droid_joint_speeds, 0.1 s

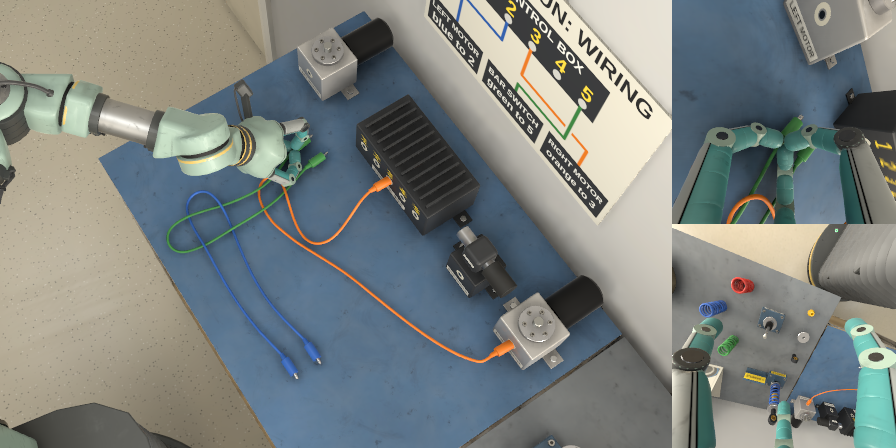R joints 128 46 -94 90 -122 148 79, 449 -285 283, 0 0 -100, 0 100 0, 142, tips 0 -82 147, 71 41 147, -71 41 147. L joints 99 68 -109 104 -141 66 44, 589 441 7, 60 14 -79, 77 17 62, 4, tips 0 9 130, 9 -4 133, -9 -4 133. Torso joints 209. Base. Camera 403 -162 1256, 14 34 -93, 92 -39 0

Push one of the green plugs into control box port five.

[0.00, 0.01, 0.00, 0.01, 0.00, 0.00, 0.00, 0.00, 0.000, 0.000, 0.000, 0.000, 0.000, 0.000, 0.000, 0.000, 0.000, 0.14, 0.00, 0.03, 0.03, 0.07, 0.15, -0.12, 1.00, 0.000, -0.012, -0.004, -0.012, 0.006, -0.004, 0.000, 0.000, 0.000, 0.000, 0.000, 0.000, 0.00]
